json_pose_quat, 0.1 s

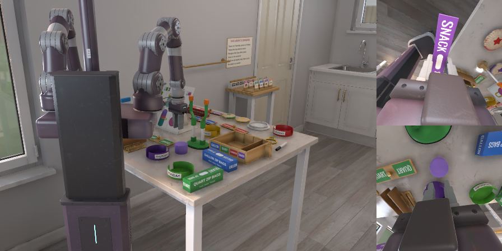R 322 -301 1026, 0 -1 -100, -72 -69 1, 26. L 355 210 1070, -1 1 -100, 86 -51 -1, 33. Base. Camera -1260 -354 1555, 95 0 -32, 0 -100 0
{"right": {"position": [0.322, -0.301, 1.026], "rotation": [0.006, 0.919, -0.394, 0.005], "gripper": 0.026}, "left": {"position": [0.355, 0.210, 1.070], "rotation": [0.004, -0.869, -0.495, 0.002], "gripper": 0.033}, "base": [0.000, 0.000, 0.000]}

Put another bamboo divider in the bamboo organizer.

{"right": {"position": [0.335, -0.249, 1.016], "rotation": [0.000, 0.919, -0.393, 0.005]}, "left": {"position": [0.355, 0.210, 1.071], "gripper": 0.030}}
